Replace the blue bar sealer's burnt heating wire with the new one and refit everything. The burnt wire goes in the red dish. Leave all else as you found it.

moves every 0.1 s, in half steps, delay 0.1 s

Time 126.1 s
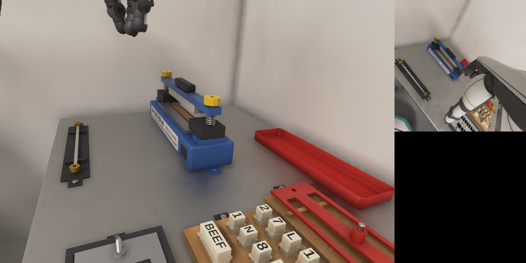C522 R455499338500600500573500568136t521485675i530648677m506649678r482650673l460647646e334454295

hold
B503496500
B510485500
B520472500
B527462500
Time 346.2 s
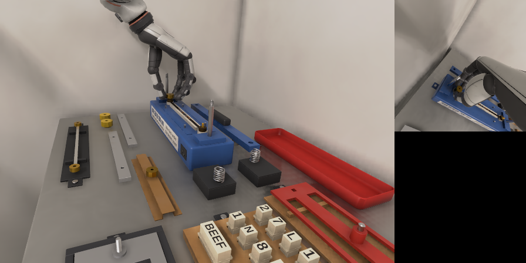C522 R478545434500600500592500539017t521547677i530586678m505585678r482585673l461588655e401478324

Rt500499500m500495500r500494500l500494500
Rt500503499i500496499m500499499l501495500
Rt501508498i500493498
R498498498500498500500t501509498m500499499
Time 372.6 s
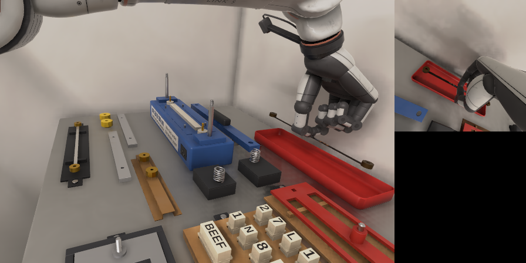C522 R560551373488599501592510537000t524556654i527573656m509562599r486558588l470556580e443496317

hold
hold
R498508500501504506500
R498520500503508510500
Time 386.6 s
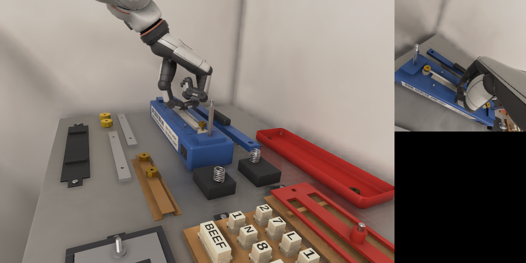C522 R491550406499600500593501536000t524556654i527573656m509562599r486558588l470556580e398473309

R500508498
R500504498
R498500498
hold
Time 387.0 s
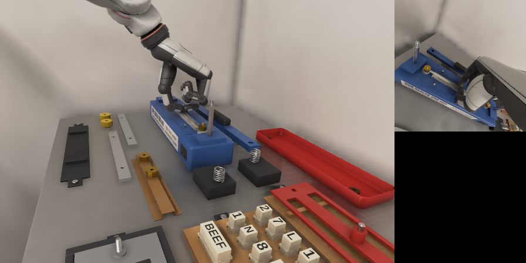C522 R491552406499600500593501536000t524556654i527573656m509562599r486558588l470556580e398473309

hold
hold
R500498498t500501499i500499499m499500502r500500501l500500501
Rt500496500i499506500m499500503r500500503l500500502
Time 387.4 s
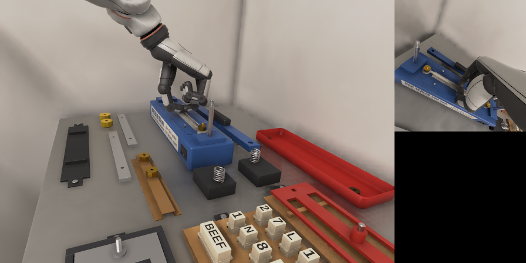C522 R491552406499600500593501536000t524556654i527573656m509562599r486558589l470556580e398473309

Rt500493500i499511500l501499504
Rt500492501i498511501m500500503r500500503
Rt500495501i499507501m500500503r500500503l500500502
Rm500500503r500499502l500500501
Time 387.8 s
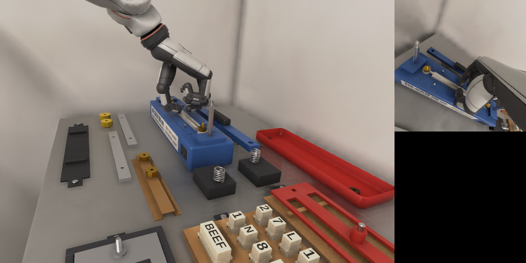C522 R491552406499600500593501536002t524549654i525584657m509562603r486558592l470555584e398473309

Rm500500502
hold
Rt500501500
hold
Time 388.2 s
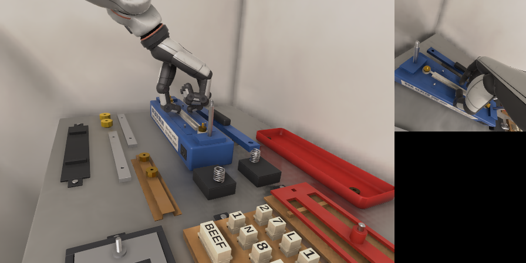C522 R491552406499600500593501536005t524548655i525585657m509562605r486557594l470556585e398473309

R500480498
R498460498
R495440487500498500500
R493436473
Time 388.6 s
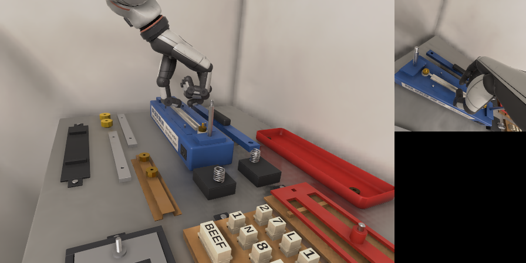C522 R490546406499600500593501537004t524549655i525585657m509562605r486557594l470555585e398473308

R493448467500498500500
R491466469500496498500
R494484479
hold
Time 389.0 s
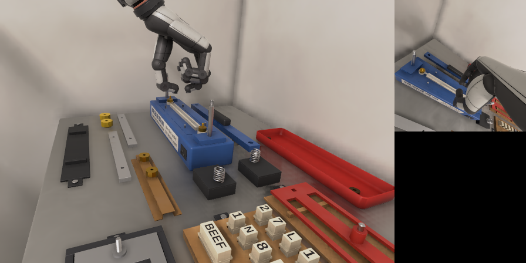C522 R489537400500600501592499539004t524549655i525585657m509562605r486557594l470555585e394472303

hold
hold
hold
Rt500497503i499504505m500500503
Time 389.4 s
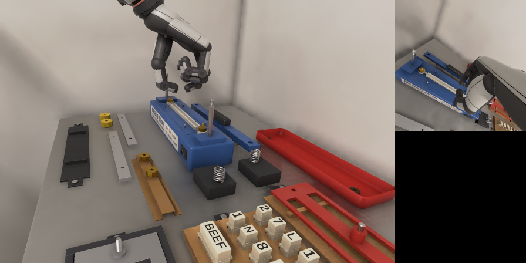C522 R489537399500600500592500539004t524549655i525585657m509562605r486557594l470555585e393472303

Rt500483515i497521517m499503524r500498513l501498505
Rt499461522i497543521m497529556r498510549l502496527
Rt498446516i503553512m495561563r495545573l497524561
Rt499454505i506535503m496574545r495591560l490575560
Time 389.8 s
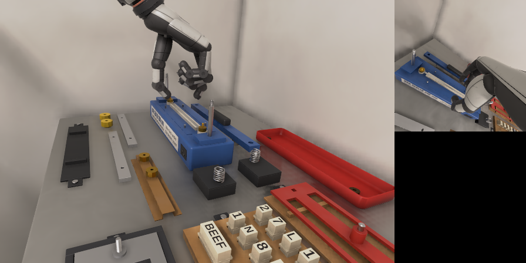C522 R489537399500600500592500539056t524520675i522620678m507575649r485558629l472551603e393472303

Rt498474498i507518498m500553516r498571530l486589531
Ri504507499m502528502r502540503l493559502
Rm502514499r501517498l500522493
Rl502510495
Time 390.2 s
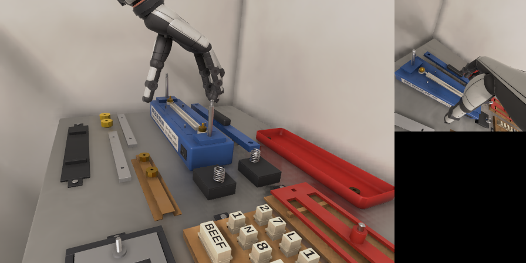C522 R489537399500600500592500539136t522484675i530648677m506643678r482640674l459639650e393472303

R498498498t500501500i500494501m500498500r500501499l501502499
R491500491t500507501i500488501m500489500r500490499l500495503
R484502480t500512501i500485501m500488500r500490499l500490505
R480502476t500515501i500488500m500488500r500489500l500491504
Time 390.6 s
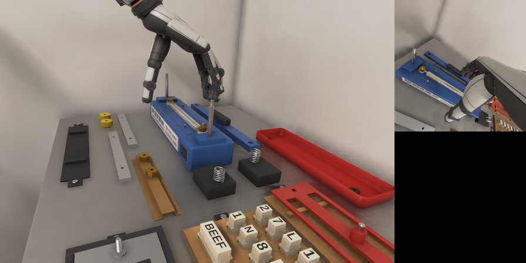C522 R488537398500600500592500539129t522489676i530639678m506641678r482641673l460640650e393472302

R478502476t500513500i500488500m500488500r500488500l500492503
R478502476t500512500i500488500m500488500r500487500l501491503
R479502474500498502500t500512500i500488500m500488500r500488500l500492502
R478504476t500512500i500488500m500488500r500488500l500489501
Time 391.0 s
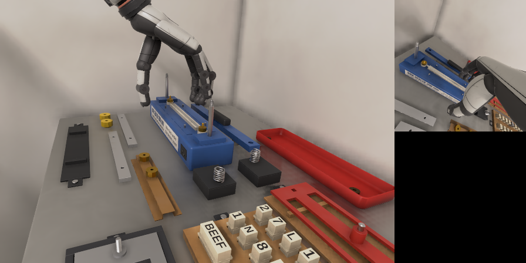C522 R483538393500600501592499539097t522506677i530623678m506625678r482626672l461628654e388471297

R478502476t500511500i500488500m500488500r500488500l500487500
R478502476t500510500i500488500m500488500r500488500l500488500
R478502476t500510500i500488500m500488500r500488500l500488500
R478504476t500510500i500488500m500488500r500488500l500488500
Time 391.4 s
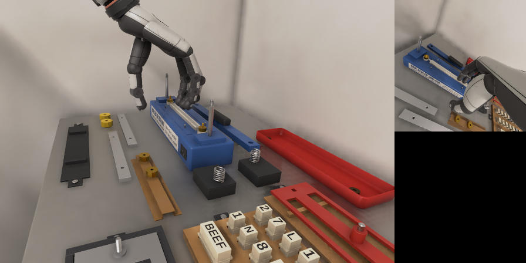C522 R478539388500600501592500540067t522520677i530607678m506610678r482610673l461612655e384471291

R481504474t500510500i500488500m500488500r500488500l500488500
R483504474498498500500t500510500i500489500m499488500r500488500l500489500
R485504472t500510500i500494500m499495500r500495500l500495500
R489506471t500510500i500497500m500495500r500495500l500496500
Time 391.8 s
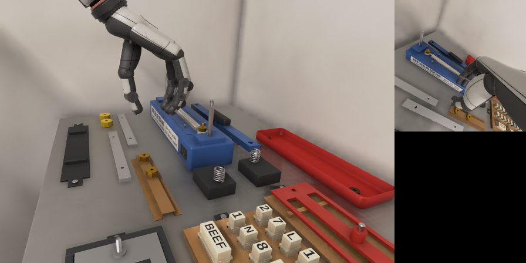C522 R474540383500600500592500540040t522533677i530593678m506595678r482595673l461597655e380471286

R493508469t500503499i500497499
R497508470t499500500i500499500m500499500r500499500
R501508468t500503500m500499500r500499500
R503508468t500509498i500497499m500498499
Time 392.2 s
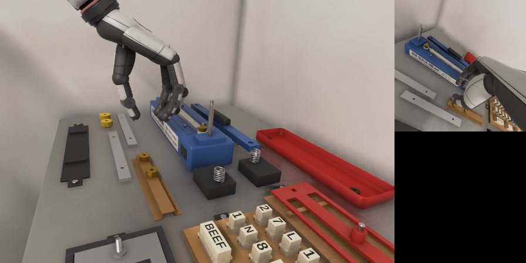C522 R473541376500600500591500540032t521538676i530590678m506592678r482593673l460595655e375472282

R507508471500500500500t500501500i500501500m500499500
R507508471t500500501i500501500
R509510471t500498501
R507508471
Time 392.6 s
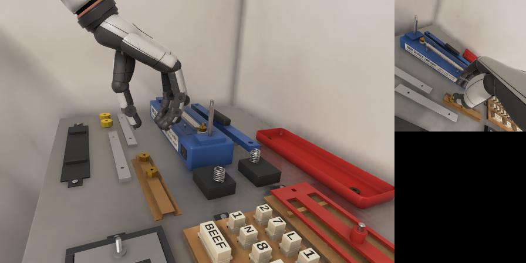C522 R474544370500600500591500540028t521541677i530591678m506591678r482592673l460595655e372473280

R507510471
R507510469
R509510469
R509506471
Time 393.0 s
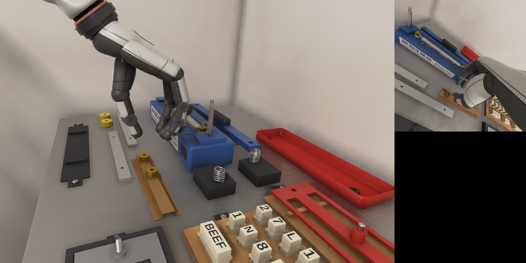C522 R476546363500600500591500540028t522542676i530591678m506591678r482592673l460595655e369473279

R507508471
R507510471
R507510471
R507508471
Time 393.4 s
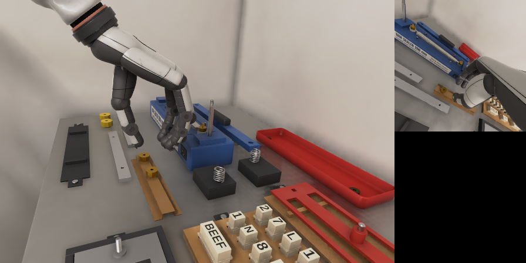C522 R478548357500600500591500540028t522542676i530591678m506591678r482592673l460595655e366474279

R507508471
R509508471
R509510469
R507510473
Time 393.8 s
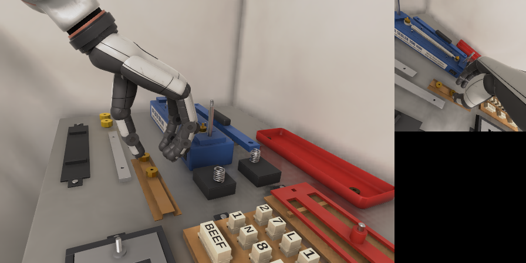C522 R479550351500600500591500540028t522542676i530591678m506591678r482592673l460595655e363475280

R507508475
R504504482
R501502494
R500500498
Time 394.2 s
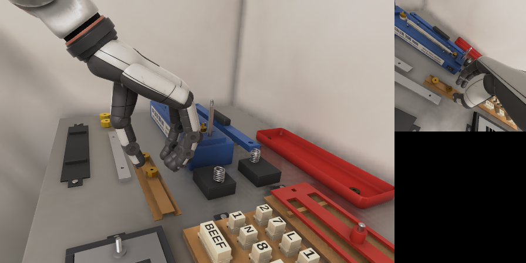C522 R480551346500600500591500540028t522542676i530591678m506591678r482592673l460595655e361475281

hold
hold
hold
hold
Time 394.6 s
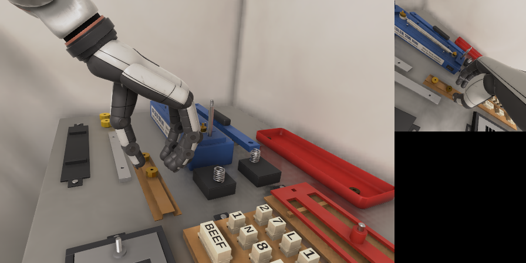C522 R480551346500600500591500540028t522542676i530591678m506591678r482592673l460595655e361475280

hold
hold
R502500500
hold
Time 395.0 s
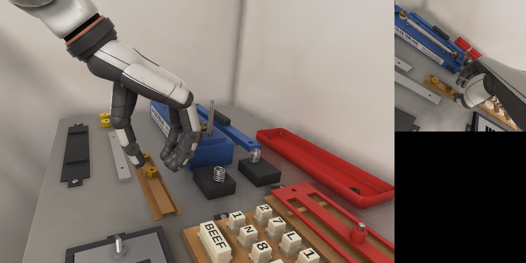C522 R480552346500600500591500540028t522542676i530591678m506591678r482592673l460595655e361475280

hold
R500500500
hold
hold
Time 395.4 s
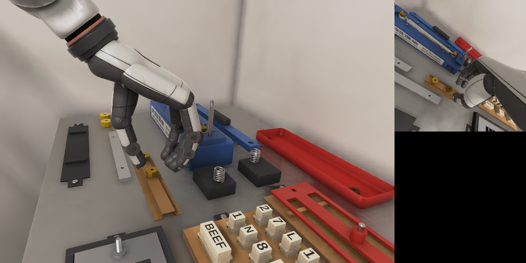C522 R481552346500600500592500540028t522542676i530591678m506591678r482592673l460595655e362475281

R495506510
R490514523
R487526527
R490534519
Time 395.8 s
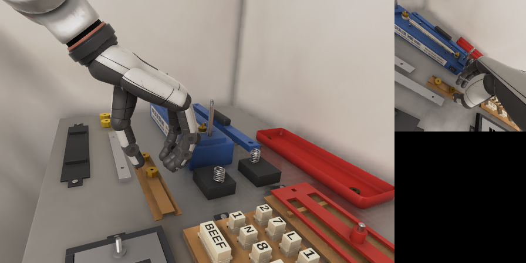C522 R479554350500600500592500540028t522542676i530591678m506591678r482592673l460595655e363475280

R495532510
R498526504
R500514500
hold
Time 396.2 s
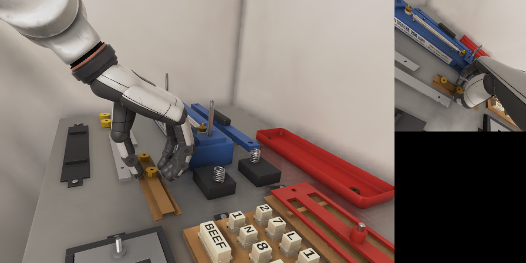C522 R478560352500600500591500540028t522542676i530591678m506591678r482592673l460595655e364474280

hold
hold
Rt500501500i500499500m500498500r500498500l500498500
Rt500505500i500496500m500495500r500495500l500495500
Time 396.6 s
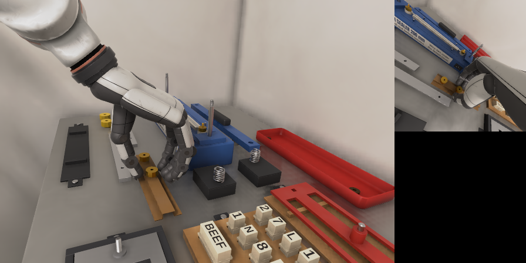C522 R478561352500600500592500540028t522542676i530591678m506591678r482592673l460595655e364474280

Rm500495500r500495500l501495500
Ri500496500m500495500r500495500l501494500
Rt500504500i500496500m500495500r500495500l500495500
Ri500496500m500495500r500495500l500495500
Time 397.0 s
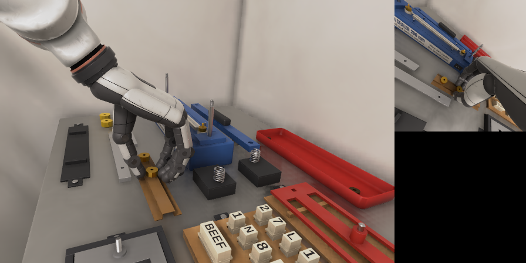C522 R478561352500600500592500540018t522547676i530586678m506585678r482586673l461588655e364474280

Rt500501500i500495500m500499500r500495500l500495500
Ri500499500m500499499r500495500l500496500
Rt500505498i500499499m500498498l500497500
Rt500509498i500498499m500497499
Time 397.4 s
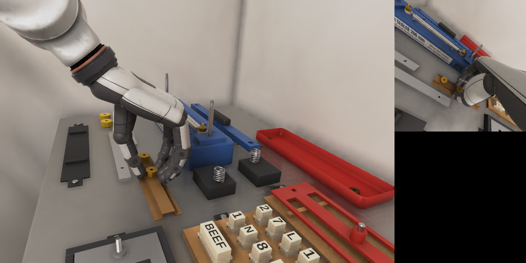C522 R478560352500600500592500540015t522547677i530583678m506583678r482579673l461582655e364474280

Ri500497499
hold
Ri500495498m500497499
hold
